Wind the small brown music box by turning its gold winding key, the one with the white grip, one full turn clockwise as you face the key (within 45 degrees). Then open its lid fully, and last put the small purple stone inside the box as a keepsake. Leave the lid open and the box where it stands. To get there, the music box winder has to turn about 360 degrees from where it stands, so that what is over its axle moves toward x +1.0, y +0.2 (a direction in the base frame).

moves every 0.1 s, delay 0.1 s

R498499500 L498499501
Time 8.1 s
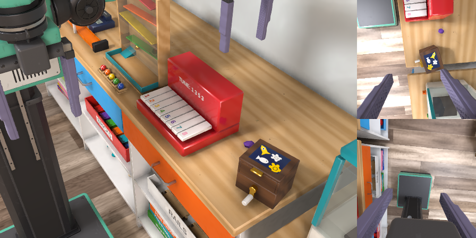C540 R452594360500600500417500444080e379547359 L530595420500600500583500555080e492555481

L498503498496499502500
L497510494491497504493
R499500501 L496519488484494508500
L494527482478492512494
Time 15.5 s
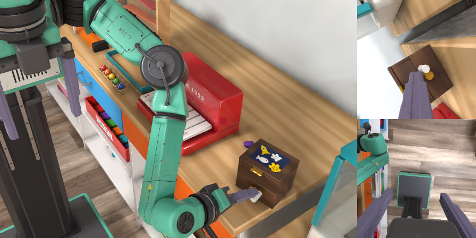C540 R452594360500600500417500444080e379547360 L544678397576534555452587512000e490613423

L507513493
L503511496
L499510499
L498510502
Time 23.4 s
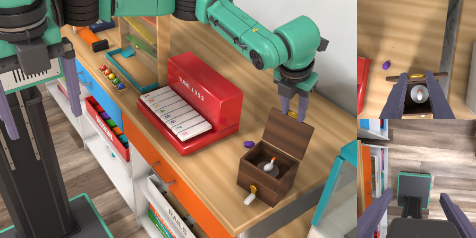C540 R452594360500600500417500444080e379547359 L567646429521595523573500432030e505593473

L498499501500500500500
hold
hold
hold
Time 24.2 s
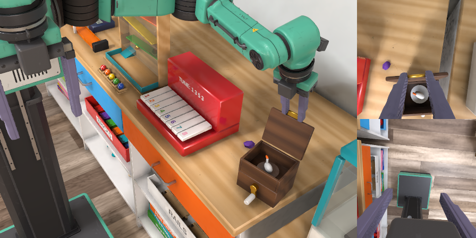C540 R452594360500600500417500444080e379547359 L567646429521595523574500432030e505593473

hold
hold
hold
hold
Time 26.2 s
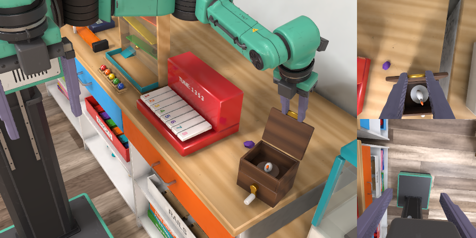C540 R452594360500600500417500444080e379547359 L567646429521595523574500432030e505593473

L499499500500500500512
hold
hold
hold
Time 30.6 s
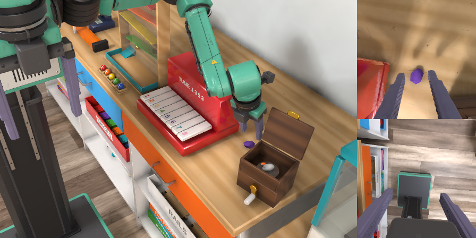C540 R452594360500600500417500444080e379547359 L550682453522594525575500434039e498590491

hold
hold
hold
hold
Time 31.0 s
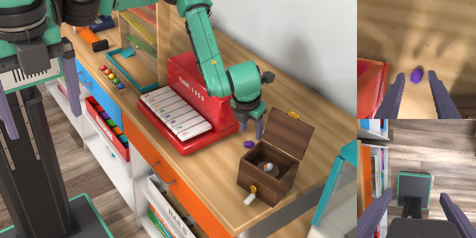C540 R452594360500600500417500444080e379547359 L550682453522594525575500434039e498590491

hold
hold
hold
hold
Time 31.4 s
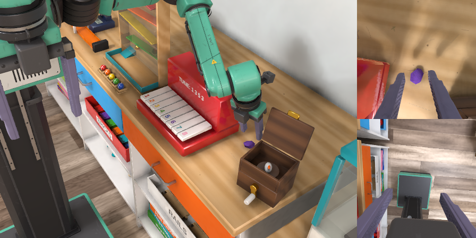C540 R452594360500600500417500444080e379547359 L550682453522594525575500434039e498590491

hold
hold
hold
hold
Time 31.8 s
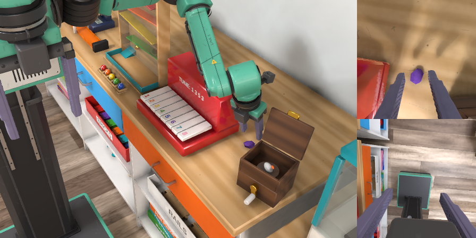C540 R452594360500600500417500444080e379547359 L550682453522594525575500434039e498590491

hold
hold
hold
hold
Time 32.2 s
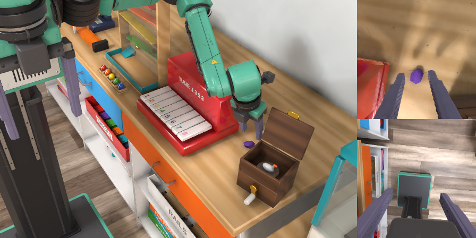C540 R452594360500600500417500444080e379547359 L550682453522594525575500434039e498590491

hold
hold
L499501500500508500500
L498504500500517500500
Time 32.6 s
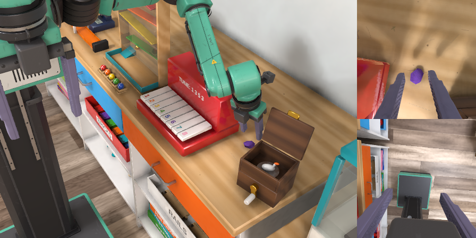C540 R452594360500600500417500444080e379547359 L550682453523594524572500430039e498590492

L498506500500523500500
L498507500500526500500
L499507500500521499500
L499507499499514499500
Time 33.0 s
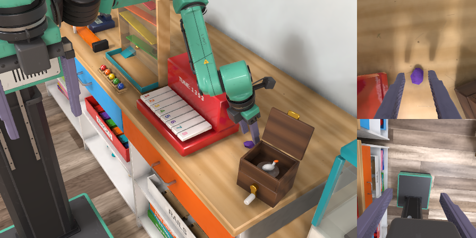C540 R452594360500600500417500444080e379547359 L550686453530594516545500411039e496588495

L498509500499507500500
L499511501
L499512500
L498511500
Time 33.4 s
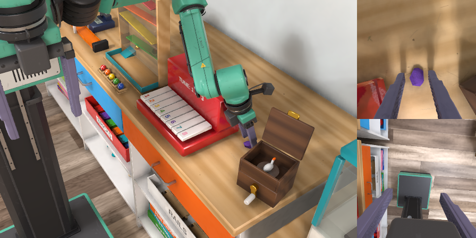C540 R452594360500600500417500444080e379547359 L550691453531594513539500408039e496590494

hold
L499500500
hold
hold
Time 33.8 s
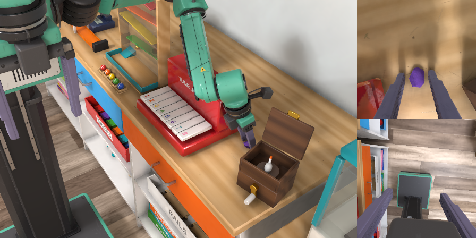C540 R452594360500600500417500444080e379547359 L550692453531594513539500408039e497590493

hold
L499499500500500500495
hold
L499499500500500500495
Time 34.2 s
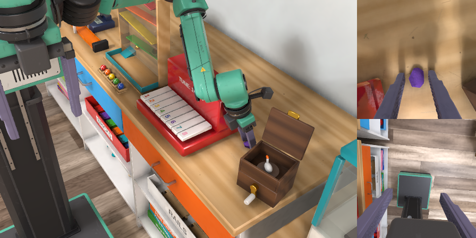C540 R452594360500600500417500445080e379547359 L550692453531594513539500408034e497590493

L499499500500500500495
hold
L499499500500500499495
hold
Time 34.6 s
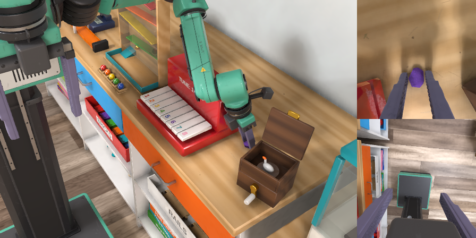C540 R452594360500600500417500445080e379547359 L550692453531594513539500408025e497590493

L498499500500500500495
hold
L499499500500500500495
hold
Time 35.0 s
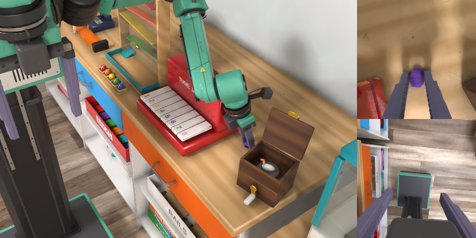C540 R452594360500600500417500444080e379547359 L550692453531594513539500408025e497590493

L499499500500500500504
hold
hold
hold
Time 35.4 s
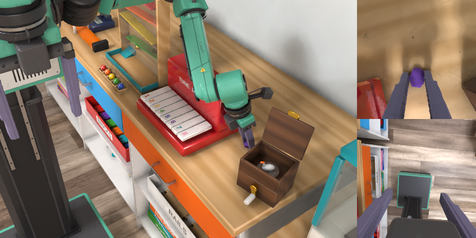C540 R452594360500600500417500444080e379547359 L550692453531594513539500408025e497590493

hold
hold
hold
hold
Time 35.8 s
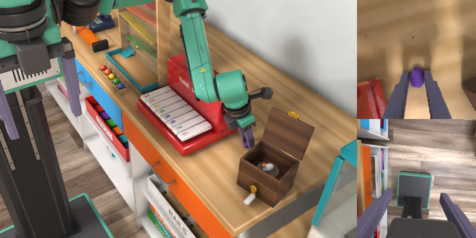C540 R452594360500600500417500444080e379547359 L550692453531594513539500408025e497590493

hold
hold
hold
hold
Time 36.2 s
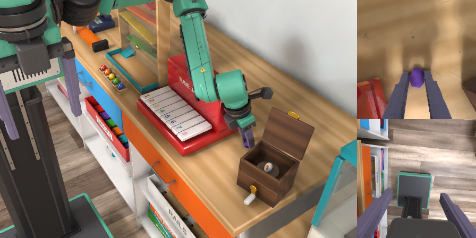C540 R452594360500600500417500444080e379547359 L550692453531594513539500408025e497590493

hold
hold
hold
hold
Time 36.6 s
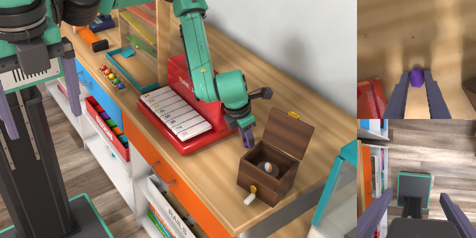C540 R452594360500600500417500445080e379547359 L550692453531594513539500408025e497590493

hold
hold
hold
L499485500
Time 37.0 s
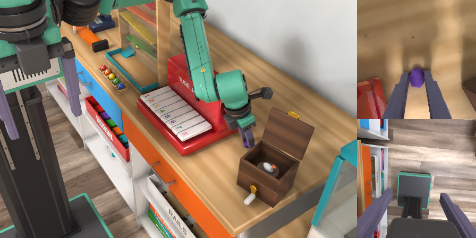C540 R452594360500600500417500444080e379547359 L550692453531594513539500408025e497590493

L499472500499497500500
L498467501495485500500
L498468501490474501500e492495511
L498468500489469502500
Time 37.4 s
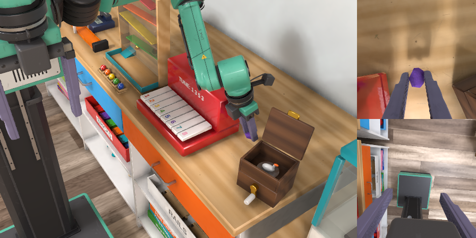C540 R452594360500600500417500445080e379547359 L550678453527596511562491422025e493586498

L497469499489468502500
L495470497490468502500
L492471493491468502500
L486476488492468503500
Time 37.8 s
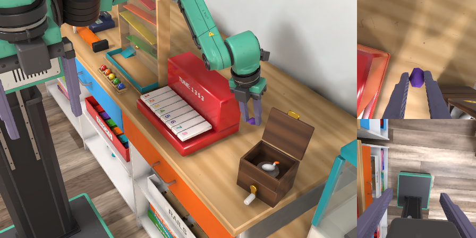C540 R452594360500600500417500444080e379547359 L548666451520598508591485461025e490585501

L481483483492468503500
L479490478492467504500
L479495476493467504500
L484497474494467504500
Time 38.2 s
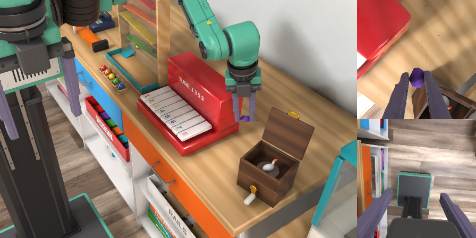C540 R452594360500600500417500445080e379547359 L540663443513599505599487503025e492585500

L491498472494467504500
L501500472495467504500
L509500472495468504500
L516500475496468504500
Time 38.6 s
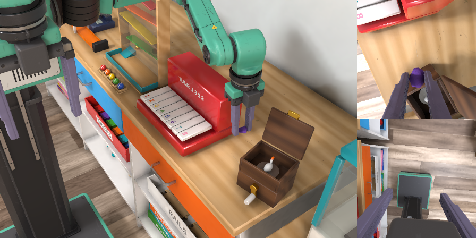C540 R452594360500600500417500444080e379547359 L540663431504600502586495550025e498589491

L519500478497470504500
L519502481498481502500
L516503484
L509502491
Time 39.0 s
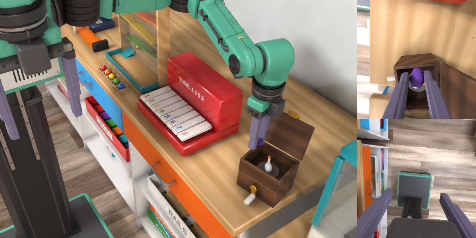C540 R452594360500600500417500444080e379547359 L548664422499600500568501573025e503592481

L502500497
hold
L499499501500500500500
L499499501
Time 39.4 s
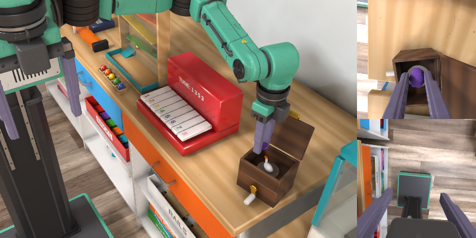C540 R452594360500600500417500445080e379547359 L549664421500600500568500573025e503593480

hold
hold
hold
hold
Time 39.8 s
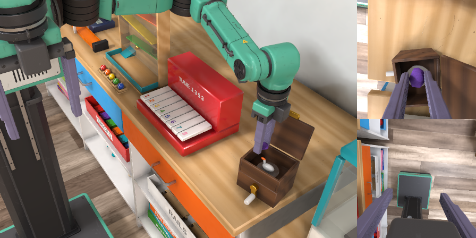C540 R452594360500600500417500444080e379547359 L549664421500600500568500573025e503593480

hold
hold
hold
L499508500
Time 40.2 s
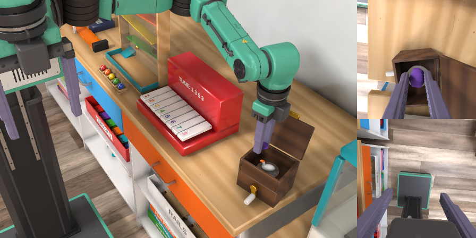C540 R452594360500600500417500444080e379547359 L549664421500600500568500573025e503593480

L499516500
L499520500
L499520500
L499516501
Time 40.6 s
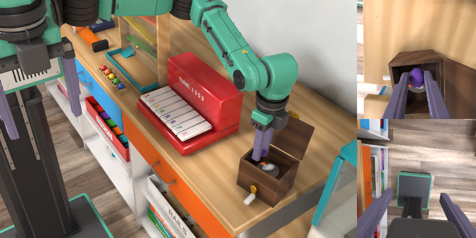C540 R452594360500600500417500444080e379547359 L549673421500600500568500573025e504595478

L498510501
L498507500
L499506500
L499503500
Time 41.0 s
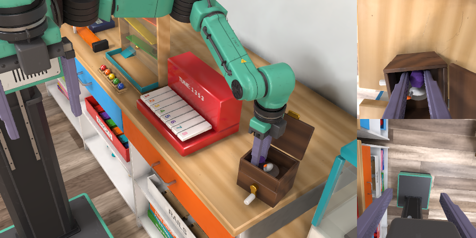C540 R452594360500600500417500444080e379547359 L549677421500600500568500573025e504596477

hold
hold
hold
hold
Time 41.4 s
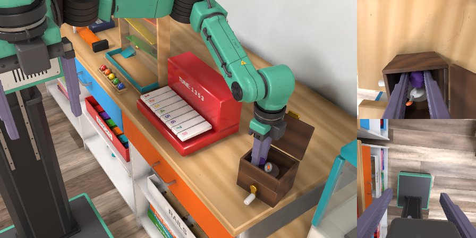C540 R452594360500600500417500445080e379547359 L549677421500600500568500573025e504596477

hold
L499499500500500500510
L499499500500500500508
hold
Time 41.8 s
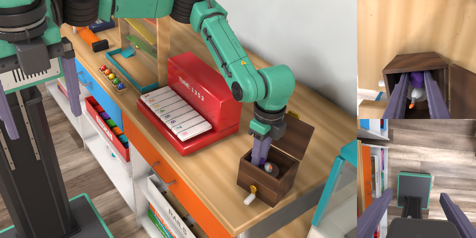C540 R452594360500600500417500444080e379547359 L549677421500600500568500573034e504596477

hold
L499497500
L498487501
L498476501
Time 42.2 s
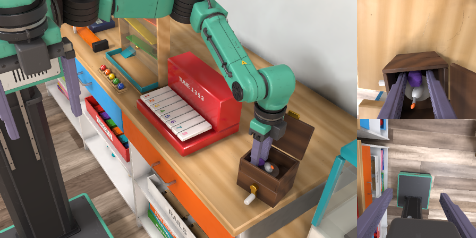C540 R452594360500600500417500444080e379547359 L549675421500600500568500573033e504595478

L499466500
L498459499500500500503
L494457495
L489459490500500500509
